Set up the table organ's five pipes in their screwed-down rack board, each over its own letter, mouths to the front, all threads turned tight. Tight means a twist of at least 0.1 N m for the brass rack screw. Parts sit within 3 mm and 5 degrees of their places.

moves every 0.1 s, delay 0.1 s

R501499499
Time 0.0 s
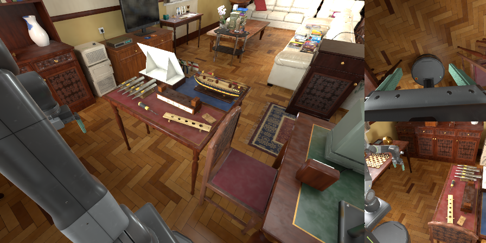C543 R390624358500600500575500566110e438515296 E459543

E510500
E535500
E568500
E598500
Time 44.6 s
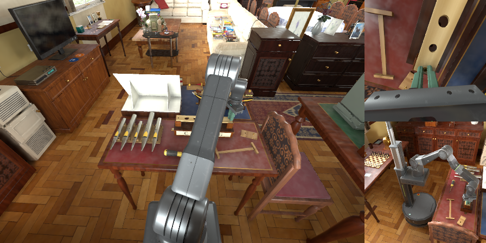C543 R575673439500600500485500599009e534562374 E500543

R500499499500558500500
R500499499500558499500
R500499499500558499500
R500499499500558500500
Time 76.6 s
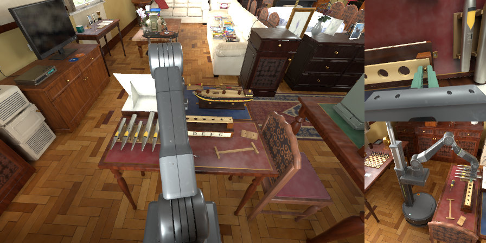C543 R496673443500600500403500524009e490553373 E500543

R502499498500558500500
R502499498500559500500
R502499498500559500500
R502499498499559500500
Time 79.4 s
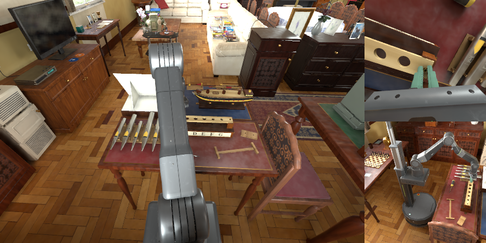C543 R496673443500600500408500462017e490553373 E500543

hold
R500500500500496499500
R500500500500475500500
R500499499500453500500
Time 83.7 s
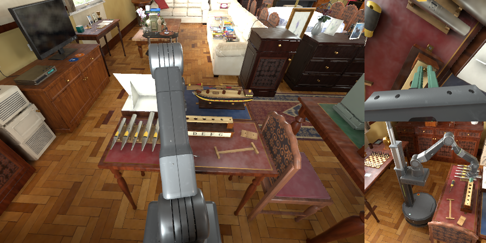C543 R496673443499600500467499594010e490553373 E500543

R503499498499560499500
R503499498499559499500
R503499498499559500500
R503499498500559500500
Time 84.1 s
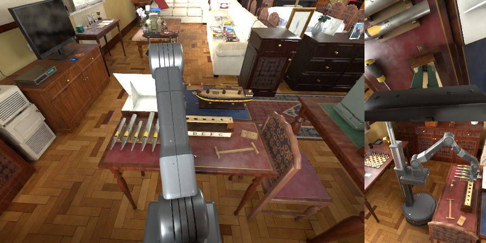C543 R496673443499600500553500585010e490553373 E500543

R503499497499559499500
R503499497499559500500
R502499497499559500500
R502499497499559500500
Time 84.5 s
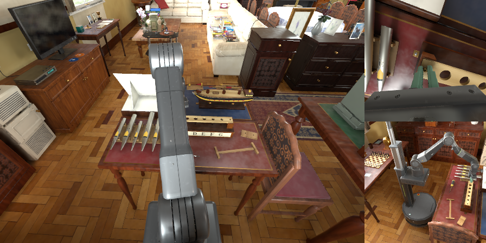C543 R496673443499600501599501513010e490553373 E500543

R502499497499559500500
R502499497500560500500
R502499497500560500500
R502499497499559500500
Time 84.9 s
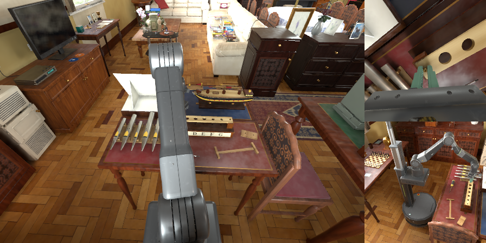C543 R496673443500600501572501430010e490553373 E500543

R502500498499559500500
R502500498499559500500
R502500498500559500500
R502500498500559500500
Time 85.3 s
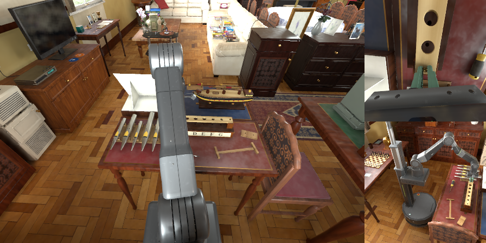C543 R496673443500600500491500400010e490553373 E500543

R502500498500559500500
R502500498500559500500
R502500498499555500510
R502500498499535500508
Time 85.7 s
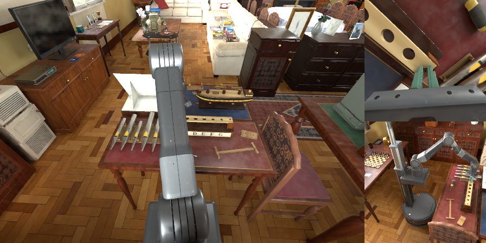C543 R496673443500600500418500443010e490553373 E500543

R502500499500513499500
hold
hold
hold
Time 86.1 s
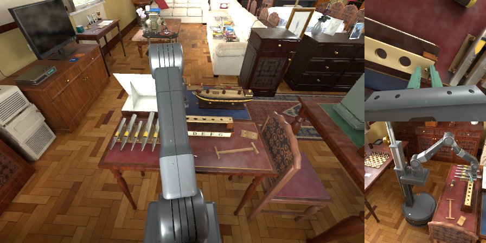C543 R496673443500600500408500461018e490553373 E500543

R500500499500496500500
R500500499500476500500
R501500499500454500500
R501500499500444500500
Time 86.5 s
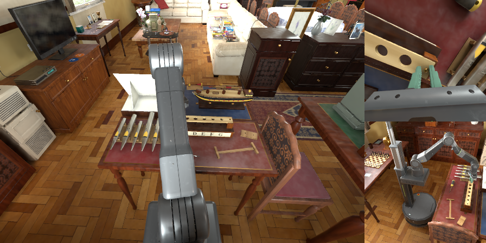C543 R496673443500600500421500439018e490553373 E500543

R500500498500442500500
R500500498500442500500
R501500499500442500500
R501500499500442500500
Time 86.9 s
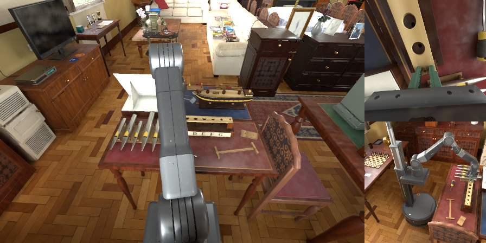C543 R496673443500600500497500400018e490553373 E500543

R501500499500442500500
R501500499500442500500
R501500500500442500500
R500500500500442500500
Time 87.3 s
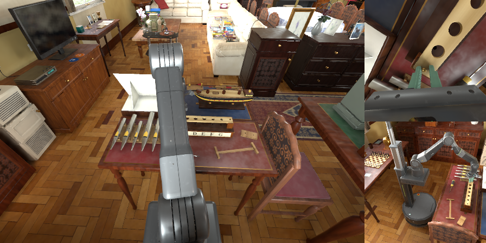C543 R496673443500600500576500435018e490553373 E500543

R500500500501442500500
R500500499501442500500
R500500499500442500500
R500500500500442500500
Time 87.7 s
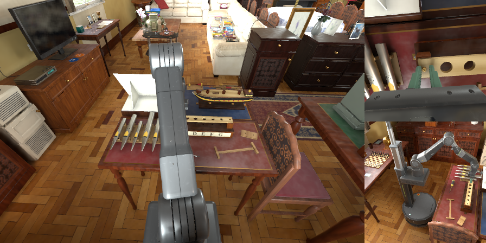C543 R496673443500600500598500518018e490553373 E500543

R500500500500442500500
R500500499500442500500
R500500499500442500500
R500500499500442500500
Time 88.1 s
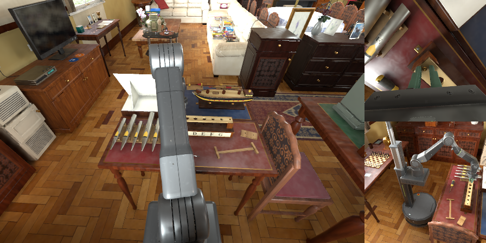C543 R496673443500600500548500588018e490553373 E500543

R499500499500442500500
R499500499500442500500
R500500499500442500500
R500500499500442500500
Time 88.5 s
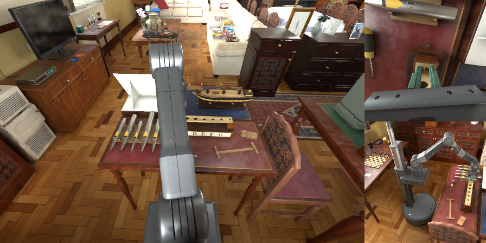C543 R496673443500600500462500592018e490553373 E500543

R500500499500442500500
R500500499500442500500
R500500498499446500482
R500500498499466500500
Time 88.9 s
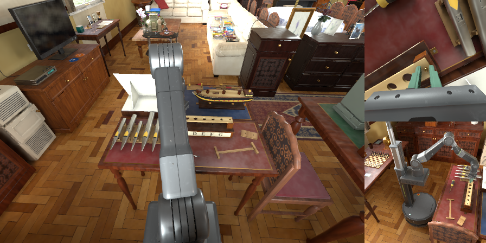C543 R496673443500600500404500529018e490553373 E500543

hold
hold
R502500499500500500500
hold
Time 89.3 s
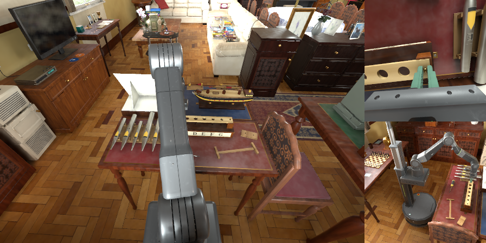C543 R496673443500600500400500509010e490553373 E500543

hold
hold
R502500499500525499500
R502500499500550499500
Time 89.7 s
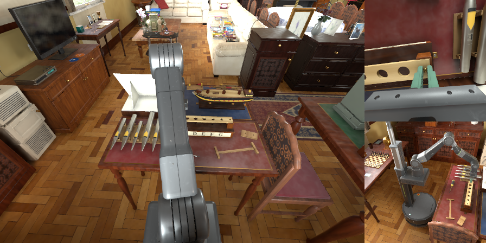C543 R496673443500600500403500524009e490553373 E500543

R502500499500558500500
R502500499500559500500
R503500499500559500500
R503500498500559500500
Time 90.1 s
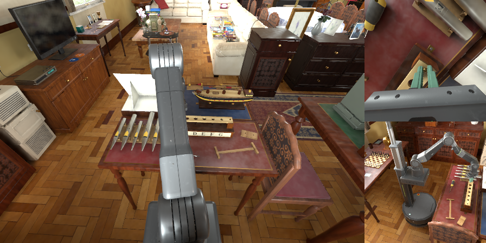C543 R496673443499600500456500590010e490553373 E500543

R503500498500560500500
R503500498499560499500
R503500498499559499500
R503500498499559500500
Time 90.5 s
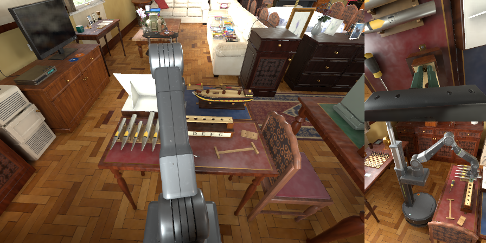C543 R496673443500600500543500590009e490553373 E500543

R503500498500559500500
R503500498500559500500
R502500498499560500500
R502500498499560500500
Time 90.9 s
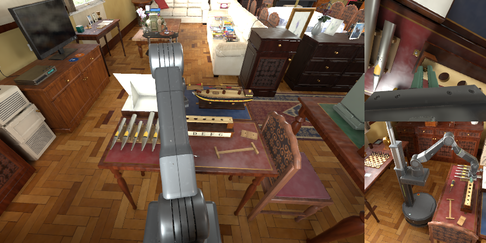C543 R496673443500600501597500523010e490553373 E500543

R502500497500559500500
R502500497500559500500
R502501497499559500500
R502501497499560500500
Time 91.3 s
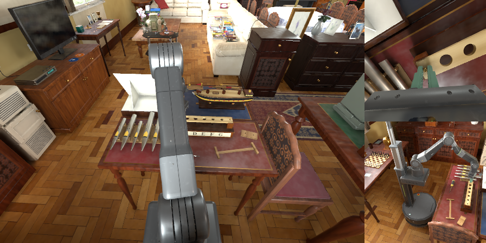C543 R496673443500600501579501439010e490553373 E500543

R502501497499560500500
R502501498500559500500
R502501498500559500500
R502501498500559500500
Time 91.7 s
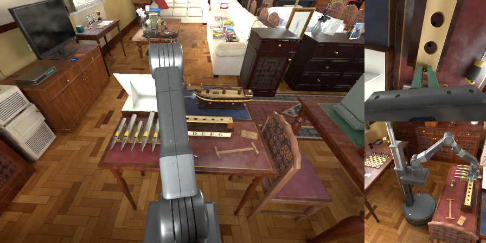C543 R496673443500600501502501400010e490553373 E500543

R501501498500559500500
R501501498500559500500
R501501498500559500500
R501501498500556500512
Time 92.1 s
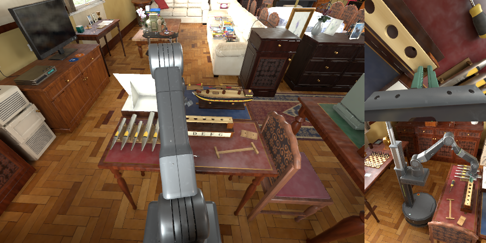C543 R496673443500600500424501435010e490553373 E500543

R502501499500535500500
R502501499
R502501499500503500500
hold
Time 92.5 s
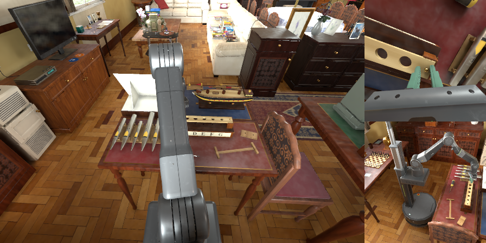C543 R496673443500600500408500461021e490553373 E500543

hold
R499497497500495500500
R499492496500487500536
R498485493500477500500
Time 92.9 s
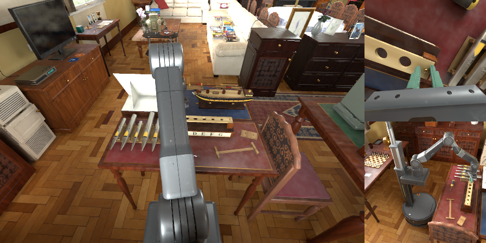C543 R496672442500600500412500453042e490552372 E500543

R498482490500467500500
R497483485500458500500
R495486482500452500500
R494492478500449500500
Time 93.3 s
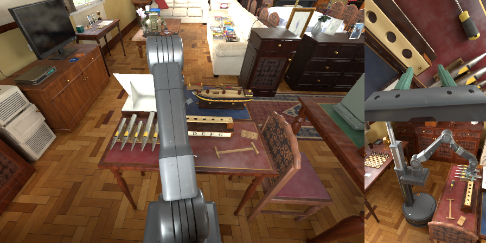C543 R494665436500600500455500410057e489545366 E500543

R494497476500448500500
R494499476500448500500
R494499476499448500500
R494499476499448500500
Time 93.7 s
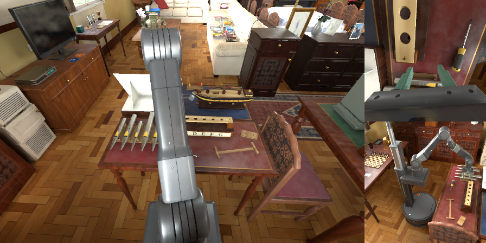C543 R492664426500600500534500406057e488540361 E500543

R494500475500448500500
R494500475500449500500
R494499476500449500500
R494499476500448500500
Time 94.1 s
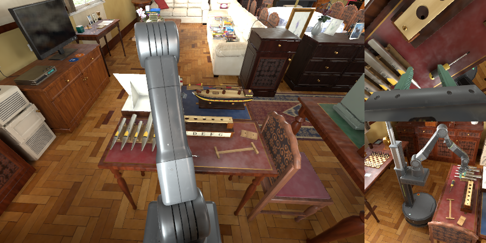C543 R489664416500600500591500458057e486535355 E500543

R494499476499448500500
R494499476499448500500
R494500476500448500500
R494504476500450500500
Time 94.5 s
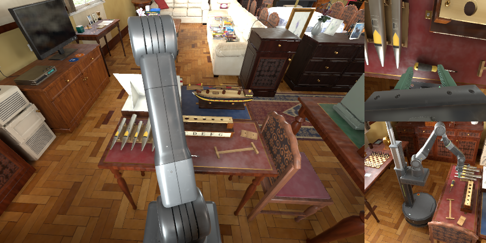C543 R486664405500600500593500536057e485531350 E500543

R495510478500451500500
R495519481500453500500
R496526483500456500500
R497528486500462500500
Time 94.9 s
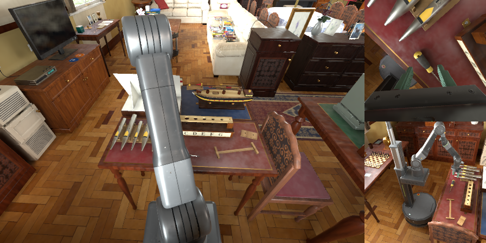C543 R484673397500600500546500589057e481533352 E500543

R497526488500469500500
R498520492500479500500
R500512495500487500500
R501505497500494500500
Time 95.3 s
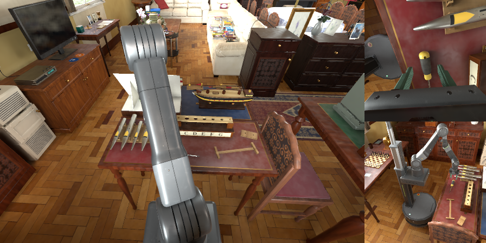C543 R483682393500600500512500599057e478538357 E500543

hold
R500499499
hold
R500500499
R501505499
R501512500
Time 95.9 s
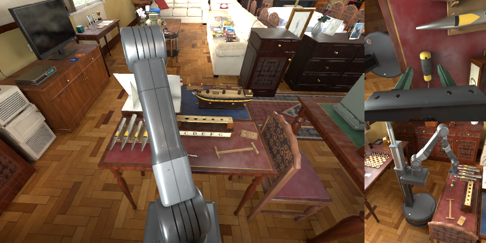C543 R483683393500600500511500599057e478539358 E500543

R500521500
R500527500
R501528500500499500500
R501524499
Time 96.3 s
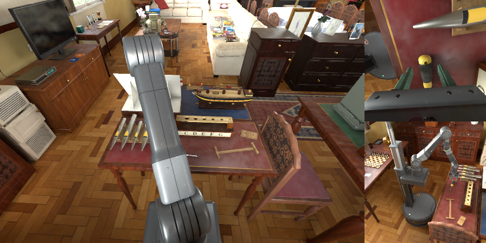C543 R483694393501600499511500599057e475548365 E500543

R501516499
R500508500
R500503499
hold
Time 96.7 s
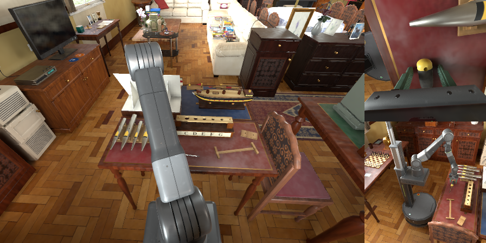C543 R483699393500600500510500599057e474552368 E500543

hold
R501499500500500501460
R501499500500500501460
R501499499500500500460
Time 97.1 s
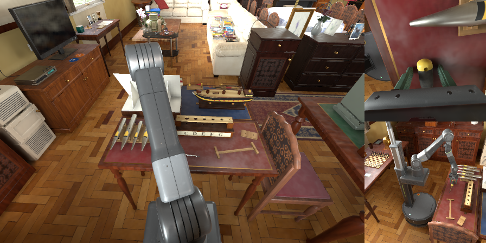C543 R483699394500600500510500599043e475552369 E500543

R500500499500500500460
R500500499500500500490
R500499500500500500490
R500499499500500500490
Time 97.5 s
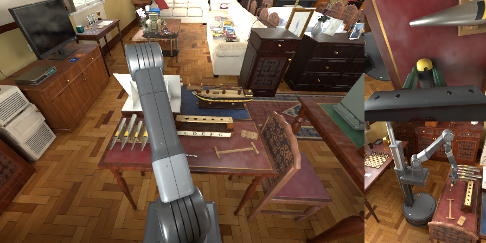C543 R483699394500600499510501599032e475552369 E500543

hold
hold
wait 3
R501496500
R501492500
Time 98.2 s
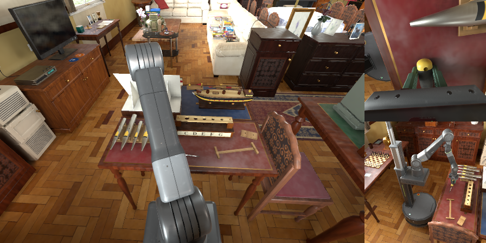C543 R483699393500600499510501599032e475551368 E500543

R501485499
R501480498501497500500
R504477497501490500500
R507477495500483499500
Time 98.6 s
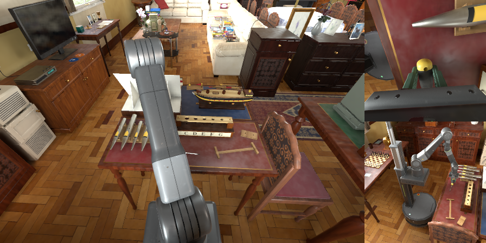C543 R483692393500600500506500600032e477545363 E500543

R510480494499474499500
R512483492499465500500
R514486491500460500500
R516487491500459500500
